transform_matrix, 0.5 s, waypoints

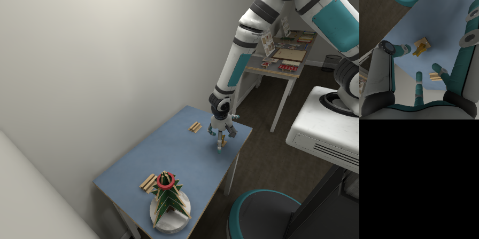R 441 80 103, 3 -34 -94, 99 11 -1, 66, tips 0 -41 146, 112 -36 129, 24 33 146, -24 33 147, -112 -37 129. Camera 150 705 702, 55 -58 -61, -75 -66 -5
matrix: -0.103 0.994 0.031 0.441 0.936 0.108 -0.335 0.080 -0.337 -0.005 -0.942 0.103; gripper: 0.066; thumb: 0.000 -0.041 0.146; index: 0.112 -0.036 0.129; middle: 0.024 0.033 0.146; ring: -0.024 0.033 0.147; little: -0.112 -0.037 0.129

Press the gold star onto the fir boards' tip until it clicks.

matrix: -0.093 0.995 0.036 0.441 0.934 0.100 -0.343 0.073 -0.345 0.002 -0.939 0.084; gripper: 0.057; thumb: 0.000 -0.037 0.146; index: 0.112 -0.037 0.129; middle: 0.021 0.029 0.146; ring: -0.021 0.029 0.147; little: -0.113 -0.036 0.129
